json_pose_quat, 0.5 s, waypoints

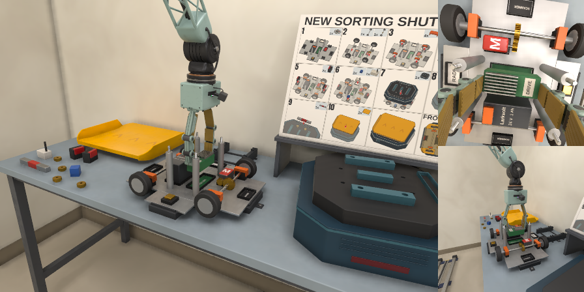R 863 -15 135, -1 1 -100, -100 1 1, 109. Base. Camera 52 -495 510, 84 42 -34, 46 -89 3
{"arm": {"position": [0.863, -0.015, 0.135], "rotation": [0.000, 0.704, -0.710, -0.007], "gripper": 0.109}, "base": [0.000, 0.000, 0.000]}

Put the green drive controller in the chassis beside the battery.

{"arm": {"position": [0.863, -0.017, 0.099], "rotation": [0.000, 0.705, -0.710, 0.001], "gripper": 0.097}}
